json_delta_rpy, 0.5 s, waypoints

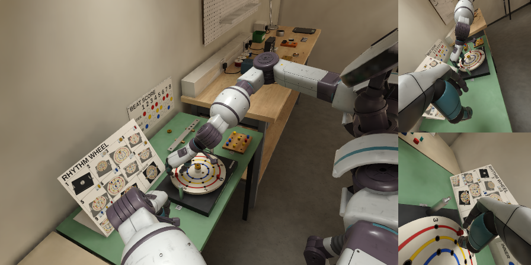R 748 67 89, 31 -17 -93, 69 72 10, 12, tips 21 36 153, 23 81 155, 9 55 92. L 598 388 215, 1 0 -100, -42 91 0, 42, tips 22 -27 153, 34 -89 154, 9 -89 154. Base. Camera 246 748 923, 39 -70 -60, -89 -46 -4

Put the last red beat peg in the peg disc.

{"right": {"position": {"x": -21.5, "y": -50.4, "z": 49.0}, "rotation": {"roll": -0.1, "pitch": -0.1, "yaw": -0.5}, "grip": 0.09, "thumb": {"thumb_x": 0.0, "thumb_y": 0.0, "thumb_z": 1.0}, "index": {"index_x": -0.3, "index_y": 0.0, "index_z": 0.0}, "middle": {"middle_x": 0.0, "middle_y": -0.8, "middle_z": 0.5}}, "left": {"position": {"x": -0.2, "y": 0.0, "z": 0.0}, "thumb": {"thumb_x": 0.1, "thumb_y": 0.1, "thumb_z": 0.0}, "index": {"index_x": 0.0, "index_y": 0.1, "index_z": 0.0}, "middle": {"middle_x": 0.0, "middle_y": -0.6, "middle_z": 0.1}}, "base": {"forward": 0.0, "left": -0.1, "turn_left": 0.0}}
